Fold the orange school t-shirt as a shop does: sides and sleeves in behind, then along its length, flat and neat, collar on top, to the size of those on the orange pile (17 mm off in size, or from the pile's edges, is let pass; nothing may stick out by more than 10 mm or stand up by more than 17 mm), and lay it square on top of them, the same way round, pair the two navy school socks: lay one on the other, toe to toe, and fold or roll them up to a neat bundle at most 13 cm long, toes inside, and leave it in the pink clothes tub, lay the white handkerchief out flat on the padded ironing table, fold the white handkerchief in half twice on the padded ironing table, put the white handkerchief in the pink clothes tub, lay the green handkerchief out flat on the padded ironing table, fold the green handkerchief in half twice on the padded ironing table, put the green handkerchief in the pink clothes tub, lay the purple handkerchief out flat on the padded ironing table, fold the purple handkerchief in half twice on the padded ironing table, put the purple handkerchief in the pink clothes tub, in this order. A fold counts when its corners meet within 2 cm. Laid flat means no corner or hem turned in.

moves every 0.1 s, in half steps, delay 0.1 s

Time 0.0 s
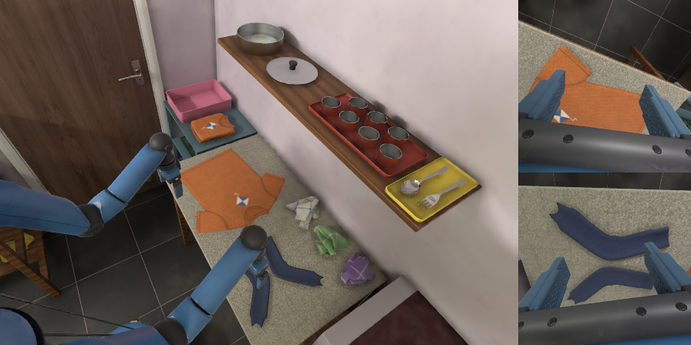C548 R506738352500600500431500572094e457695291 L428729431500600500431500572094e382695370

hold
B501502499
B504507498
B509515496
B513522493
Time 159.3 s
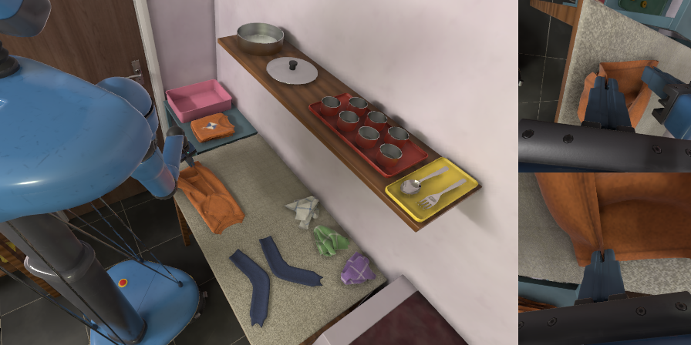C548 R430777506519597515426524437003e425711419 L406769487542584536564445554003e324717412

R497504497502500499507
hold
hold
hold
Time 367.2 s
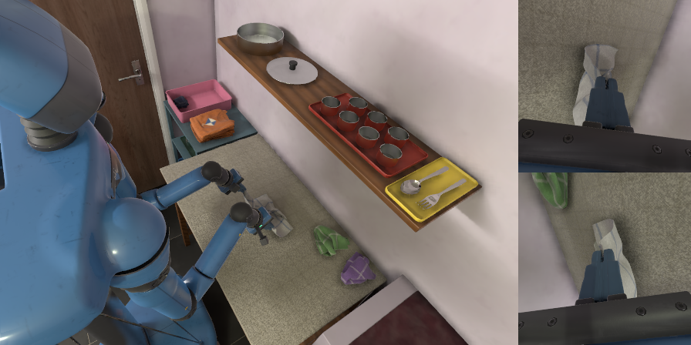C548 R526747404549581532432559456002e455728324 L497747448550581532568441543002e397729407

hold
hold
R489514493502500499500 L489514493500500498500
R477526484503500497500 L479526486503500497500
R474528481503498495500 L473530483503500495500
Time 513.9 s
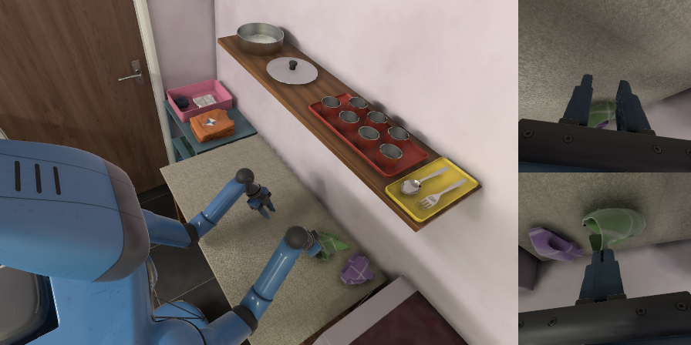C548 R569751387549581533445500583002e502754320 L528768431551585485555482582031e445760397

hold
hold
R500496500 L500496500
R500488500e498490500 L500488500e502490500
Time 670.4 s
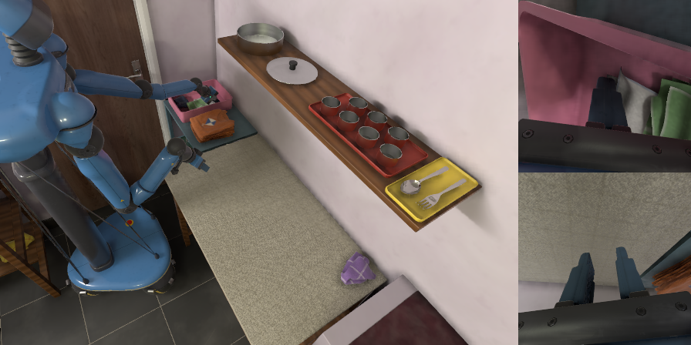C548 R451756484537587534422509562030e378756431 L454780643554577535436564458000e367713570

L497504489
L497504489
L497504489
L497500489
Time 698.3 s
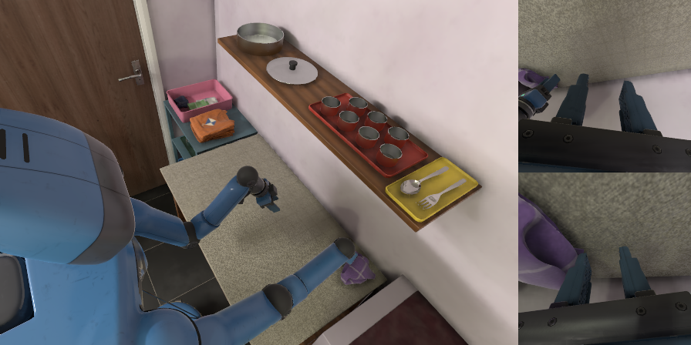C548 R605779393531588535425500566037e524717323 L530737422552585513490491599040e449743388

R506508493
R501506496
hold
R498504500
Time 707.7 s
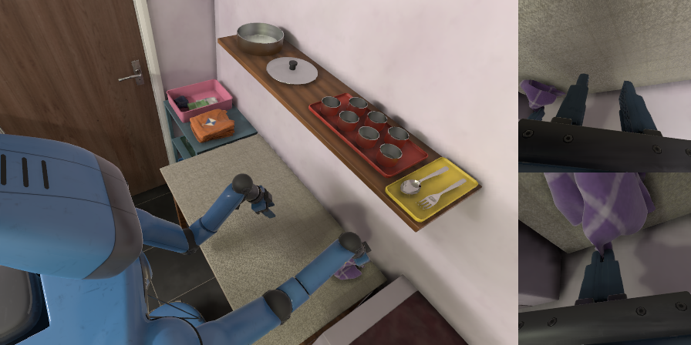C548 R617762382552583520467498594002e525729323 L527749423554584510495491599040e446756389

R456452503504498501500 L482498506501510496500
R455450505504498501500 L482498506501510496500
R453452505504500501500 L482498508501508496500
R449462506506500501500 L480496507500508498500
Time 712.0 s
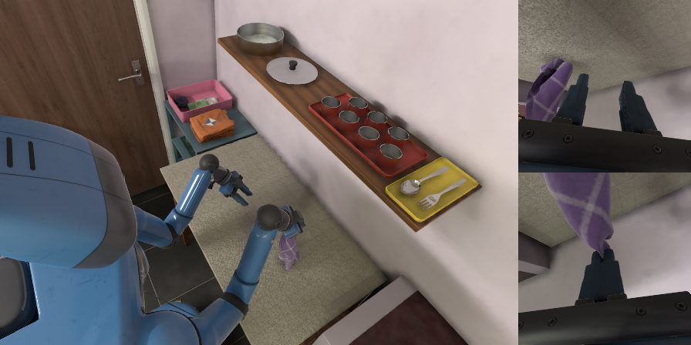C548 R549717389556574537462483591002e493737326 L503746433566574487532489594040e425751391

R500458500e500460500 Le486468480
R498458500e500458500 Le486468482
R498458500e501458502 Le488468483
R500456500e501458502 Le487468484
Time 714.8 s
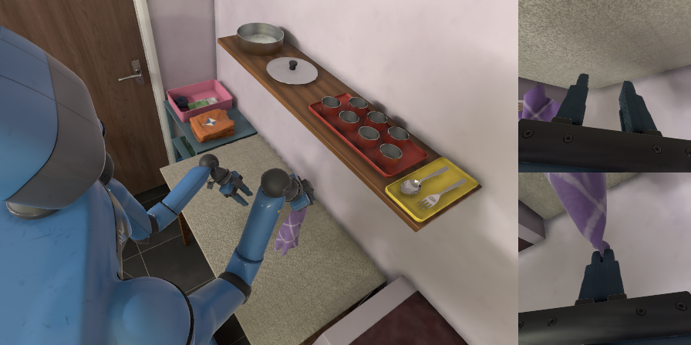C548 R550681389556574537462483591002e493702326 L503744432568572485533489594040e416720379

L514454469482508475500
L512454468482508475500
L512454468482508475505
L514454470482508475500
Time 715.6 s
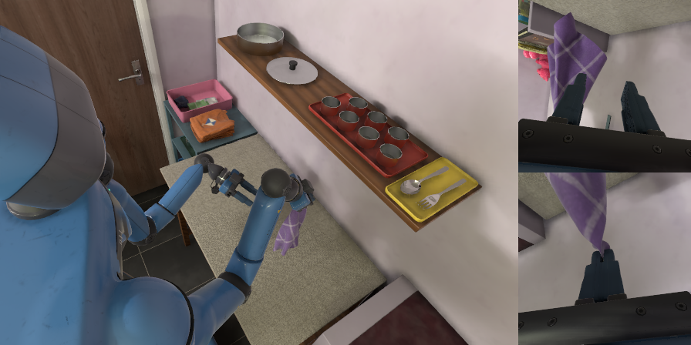C548 R550681389556574537462483591002e493702326 L509725419584538462541500591045e414721378

hold
hold
R496500507505512505500 L495500495500492500500
R492500515508522510500 L488502491500484500500
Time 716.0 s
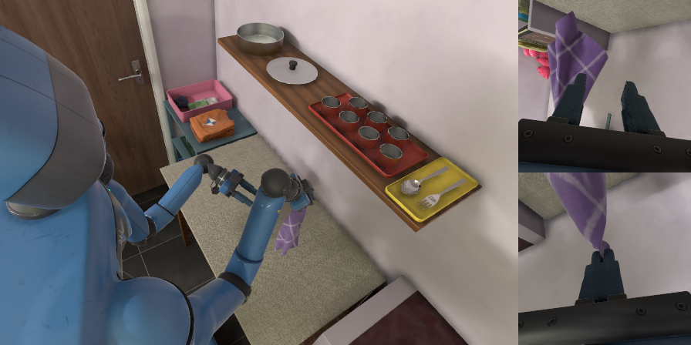C548 R549681389556574537464482591002e493702326 L509725419585538463540500592045e414721378

R490500516510526511500 L484502490500480500500
R490500516512526511500 L484502490500478500500
R491502518511526513500 L485504488500480498500
R493502519511526513500 L486504488500480498500
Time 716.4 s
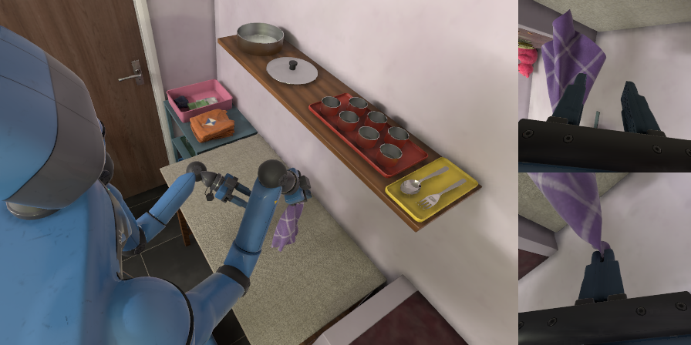C548 R547681394556577531487471595002e492698331 L505726416590537478524500597045e406722366

R491502518512524511500 L486504490500480500500
R492500516510524511500 L486504490500480500500
R492502516510526511500 L484504490500480498500
R491502518512526511500 L484502490500480498500
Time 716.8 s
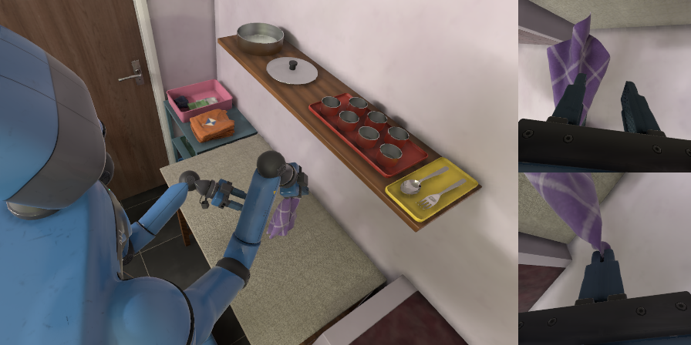C548 R546682397554579527506464593002e492696334 L502727415592537491510500599045e401722360

R489500518512526511500 L484502490500480500500
R489500518511526513500 L484504490500480500500
R491502518511526513500 L484504490500480498500
R492502516510524511500 L484504490500480498500
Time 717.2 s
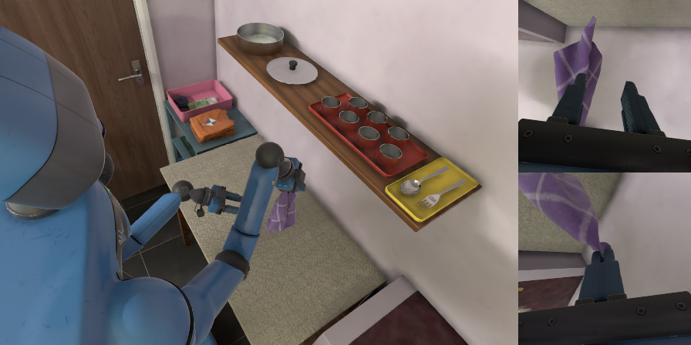C548 R544682402552582523529458586002e492693337 L499728412593537505495499600045e393720351

R491502518510524511500 L485504488500480500500
R491502520512526511500 L485504488500480500500
R490502522510526509500 L491506487500480500500
R488502522509526506500 L500504484500482498500
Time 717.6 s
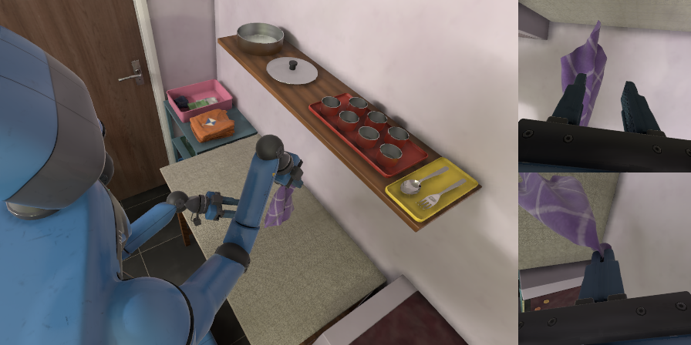C548 R542683407549585519550455574002e491688342 L495729409591537521477499597045e381716345

R488502522509526506500 L504504483500482498500
R488502524509526506500 L502504482500482500500
R486502523509526506500 L502504482500484500500
R486502523509528506500 L503502480500484498500
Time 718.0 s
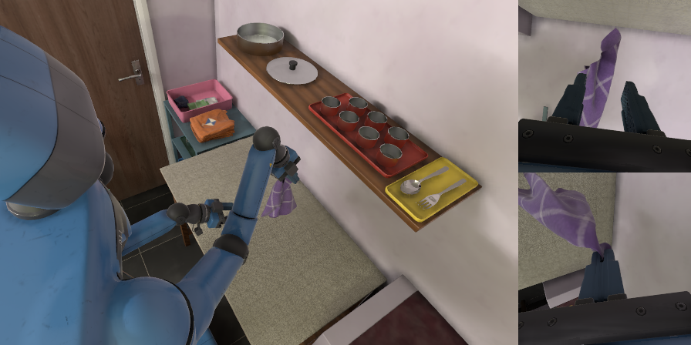C548 R539684411548586515565454561002e490685345 L496730406588536532466499594045e375715348

R488502524509528506500 L503504480500484498500
R488504524509526506500 L505504481500484498500
R486502523511526507500 L505504481500484498500
R486502523511526507500 L504502483500482498500
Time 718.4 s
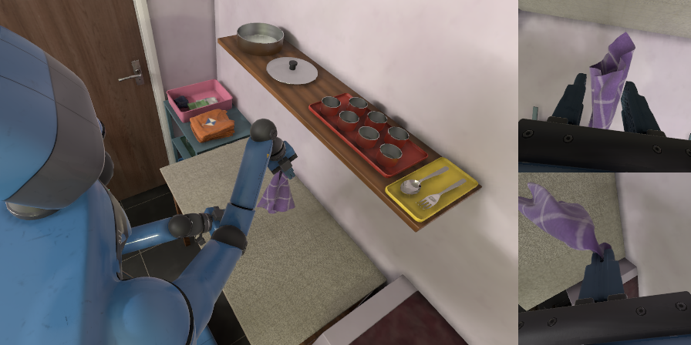C548 R536685416547588510578454542002e489681349 L497731401584535542455499589045e370714356

R488502524509526506500 L504502483502482499500
R488504524509526506500 L502500482502482499500
R486502523509526506500 L502502484500482498500
R486502523509526506500 L504502484500482498500
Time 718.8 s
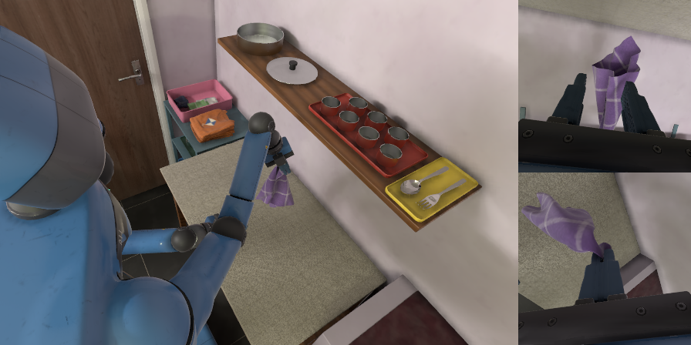C548 R533686422544590506588456519002e488674353 L498732397577533555442499581045e373716367

R488502524509528506500 L502502482500484498500
R488504524509528506500 L503502480500484498500
R486504523509526506500 L502504482500482500500
R486502521509524506500 L502504482500484500500
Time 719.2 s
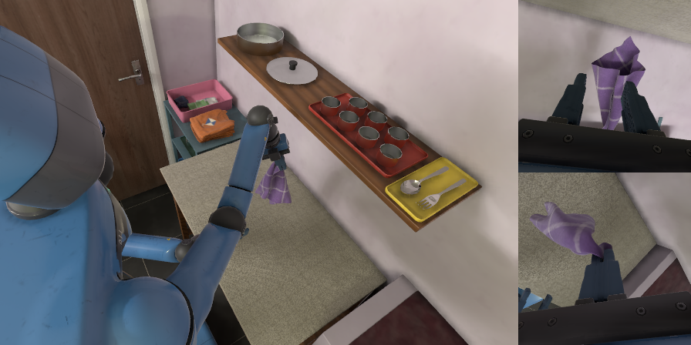C548 R530687428540591503592460497002e487668357 L498733393569532565431500573045e380718372

R492500515505514503500 L501500488500490498500
hold
hold
hold
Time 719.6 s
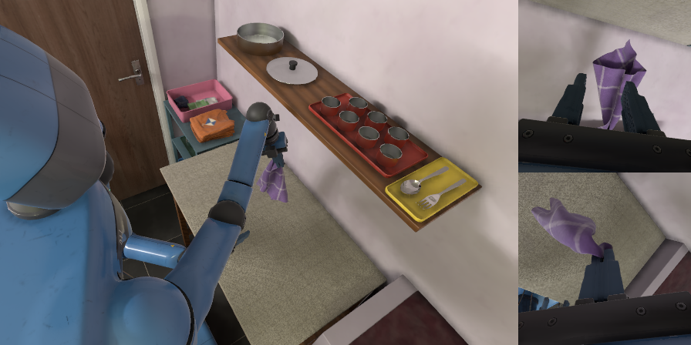C548 R529687430539592503592461491002e487665358 L499733391566531568428500570045e383719372

hold
hold
hold
hold
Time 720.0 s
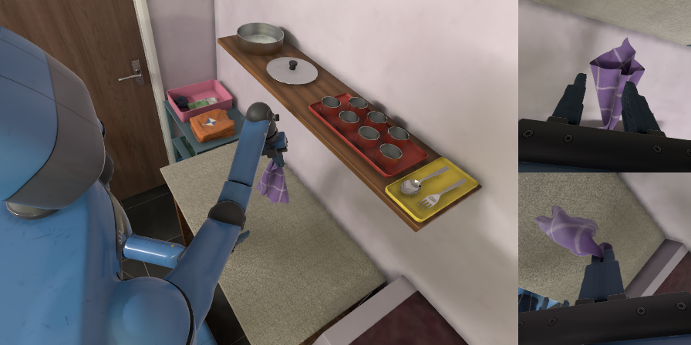C548 R529687430539592503592461491002e487665358 L499733391566531568428500570045e383719372

hold
hold
hold
hold
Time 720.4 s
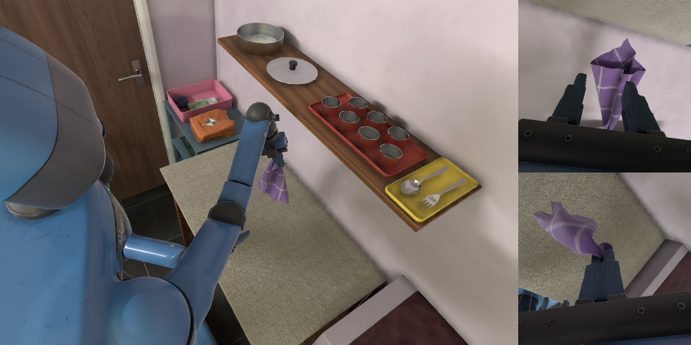C548 R529687430539592503592461491002e487665358 L499733391566531568428500570045e383719372

hold
hold
hold
R498498500500502500500
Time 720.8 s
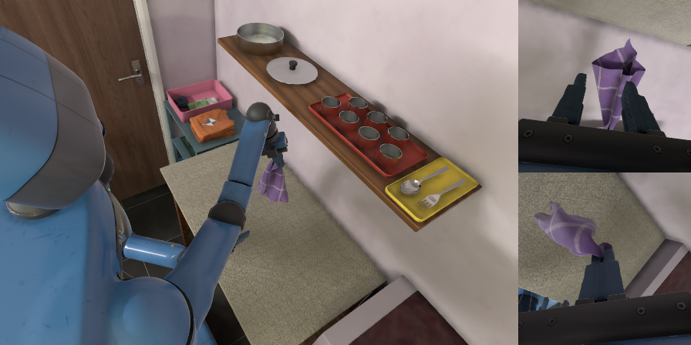C548 R529687430539592503592461491002e487665358 L499733392566531568428500570045e383719372

hold
hold
R500500498
hold
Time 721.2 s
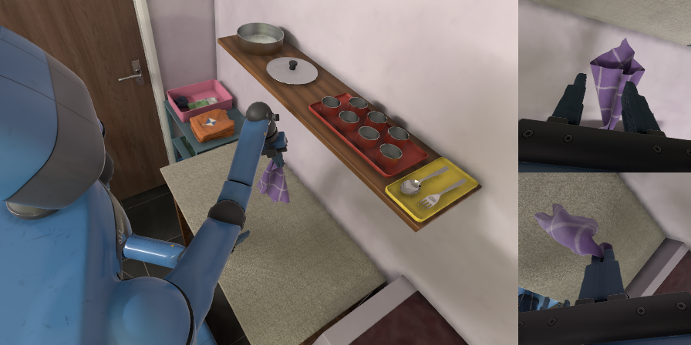C548 R529687430539592502592461490002e487665358 L499733392566531568428500570045e383719372

hold
hold
hold
L500500500
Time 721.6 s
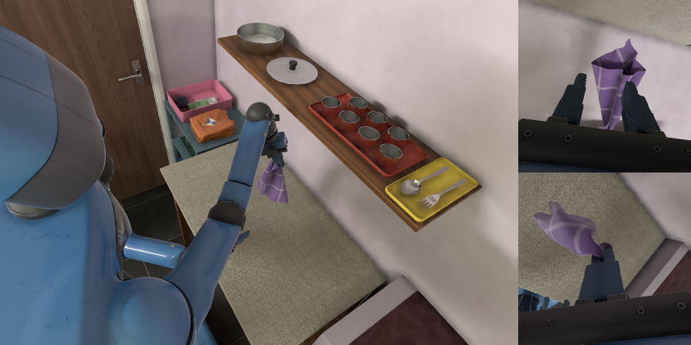C548 R529687430539592502592461490002e487665358 L499733391566531568428500570045e383719372

hold
hold
hold
hold
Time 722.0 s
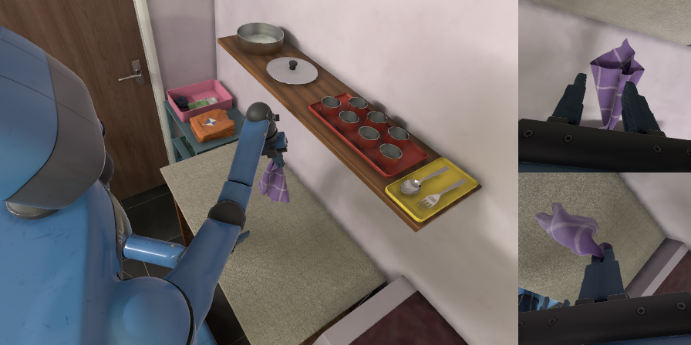C548 R529687430539592502592461490002e487665358 L499733392566531568428500570045e383719372

hold
hold
hold
hold
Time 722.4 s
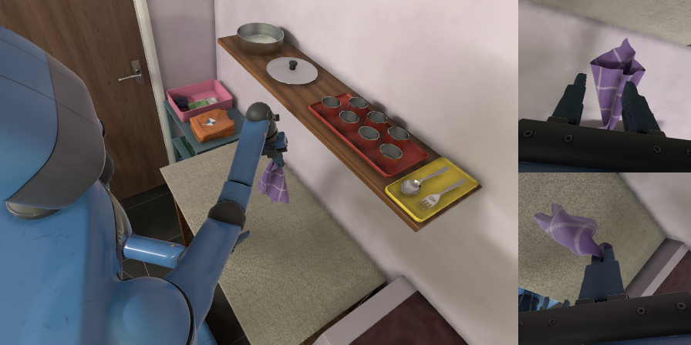C548 R529687430539592502592461490002e487665358 L499733392566531568428500570045e383719372

hold
hold
hold
hold
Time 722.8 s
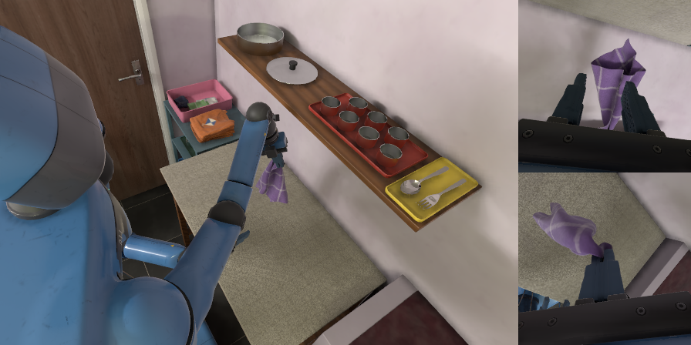C548 R529687430539592502592461490002e487665358 L499733392566531568428500570045e383719372

hold
hold
hold
hold
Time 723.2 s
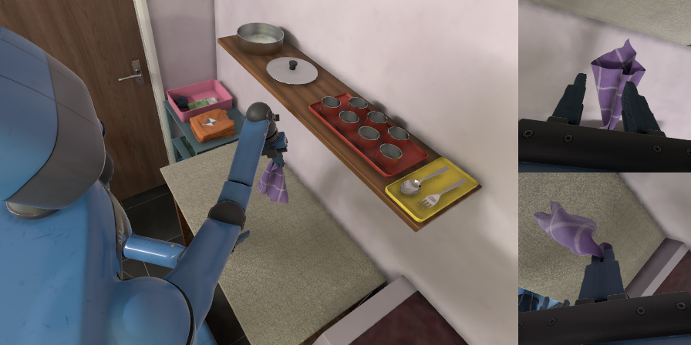C548 R529687430539592502592461490002e487665358 L499733392566531568428500570045e383719372

hold
hold
hold
hold
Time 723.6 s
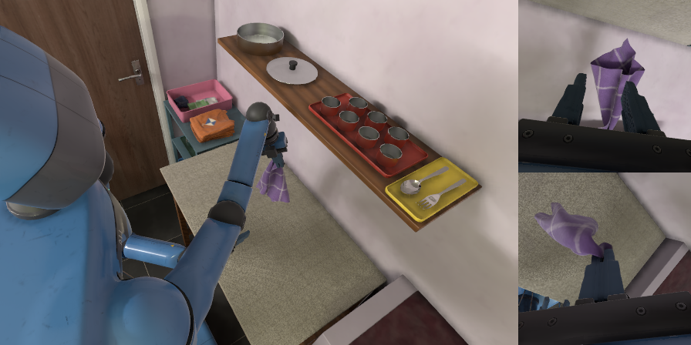C548 R529687430539592502592461490002e487665358 L499733392566531568428500570045e383719372

hold
hold
hold
hold
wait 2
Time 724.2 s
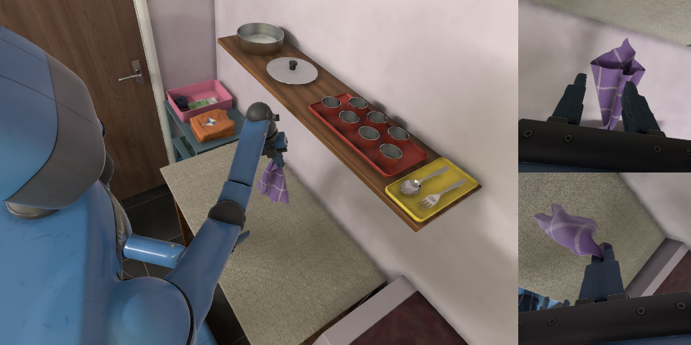C548 R529687430539592502592461490002e487665358 L499733392566531568428500570045e383719372

hold
hold
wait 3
L513502507502486500500
L527504515504472499497
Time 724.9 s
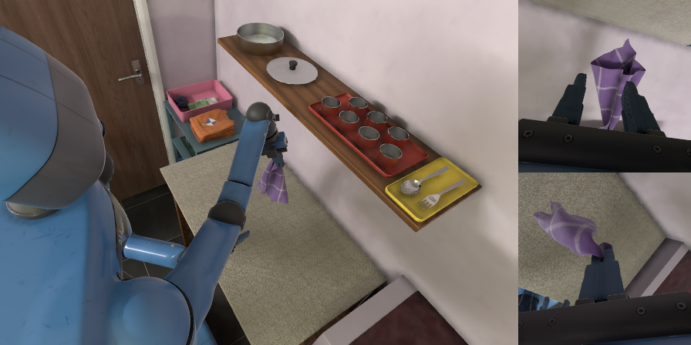C548 R529687430539592502592461490002e487665358 L499733392563531571425500567045e386719372

R502500500 L533504517505468497500
L531504516505468497500
L529504518504468499500
L527502517504468499500
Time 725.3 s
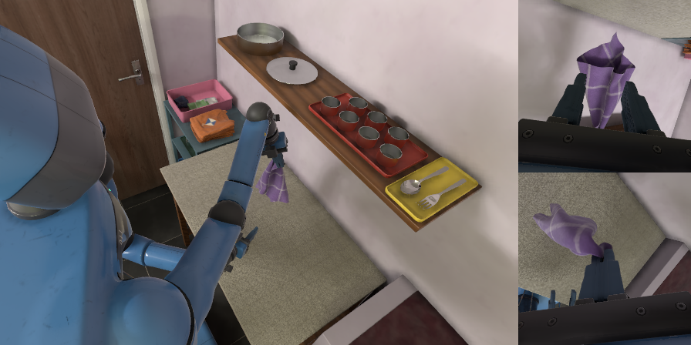C548 R529687430539592502592461490002e487665358 L506734396547527584413499549042e399722368

L527502515505468497500
L530504514505468497500
L529504516505468497500
L526504513504470499500
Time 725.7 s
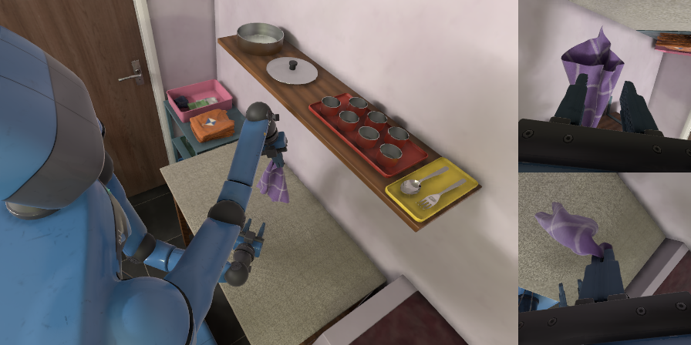C548 R529687430539592502592461490002e487665358 L512735399525523594403499526042e417721363

L515502508502482500497
L504498501500494500500
L498498500
hold
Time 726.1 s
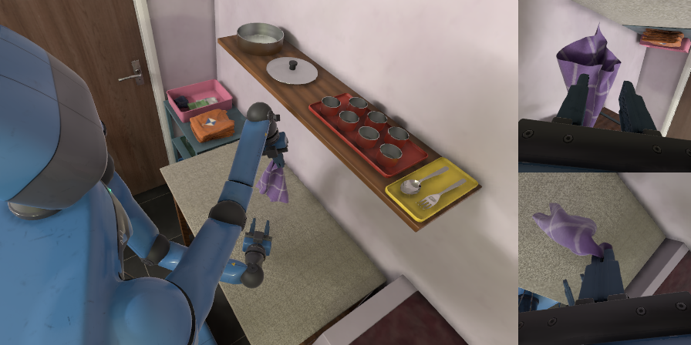C548 R529687430539592502592461490002e487665358 L515735401514521597401499514039e429719361

hold
hold
hold
hold
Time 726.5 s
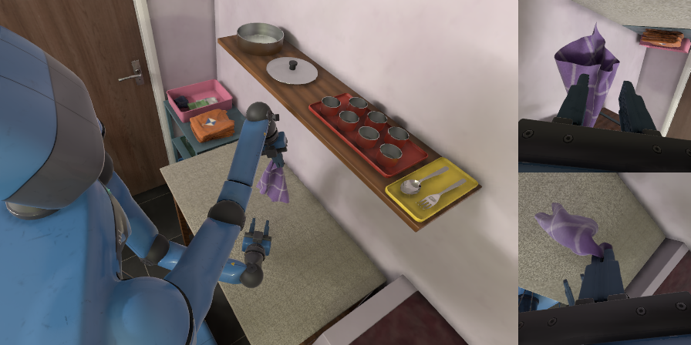C548 R529687430539592502592461490002e487665358 L515735401514521597401499514039e429719361

hold
hold
hold
hold
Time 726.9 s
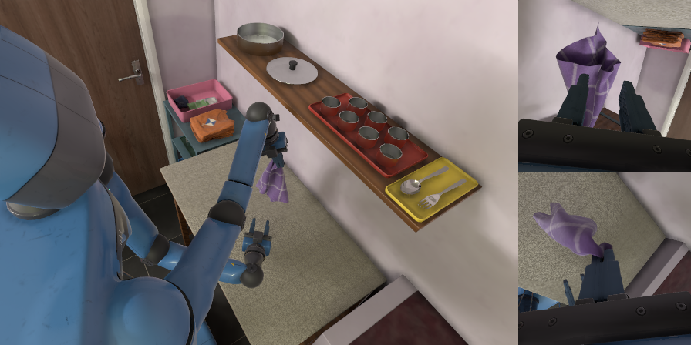C548 R529687430539592502592461490002e487665358 L515735401514521597401499514039e429719361

hold
hold
hold
hold
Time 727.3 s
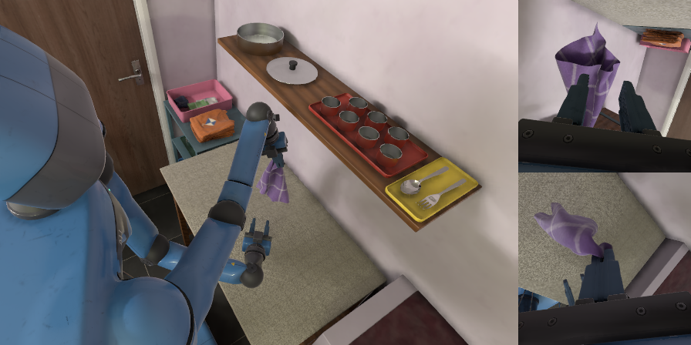C548 R529687430539592502592461490002e487665358 L515735401514521597401499514039e429719361

hold
hold
hold
hold
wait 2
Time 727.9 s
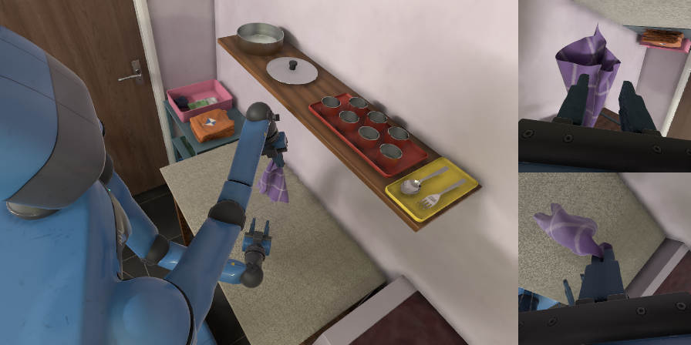C548 R529687430539592502592461490002e487665358 L515735401514521597401499514039e429719361

hold
hold
hold
hold
R501498494495480497500 L493498494498508500500
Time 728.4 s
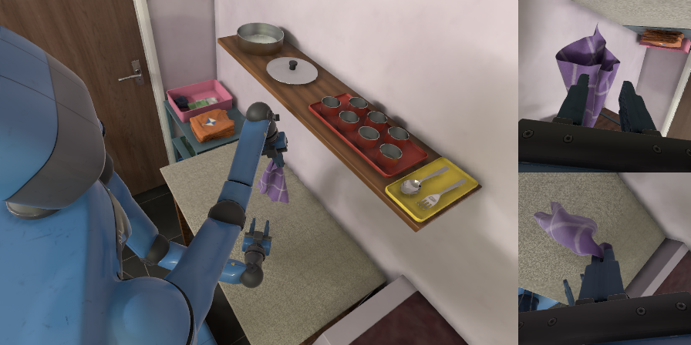C548 R529687430539592502592461490002e487665358 L515735401514521597401499514039e429719361

R503498488487462495500 L486496490498516500500
R504498484484458492500 L483496487498520500500
R503496486484458492500 L483496487500520500500
R503498486484458492500 L483496487500520502500
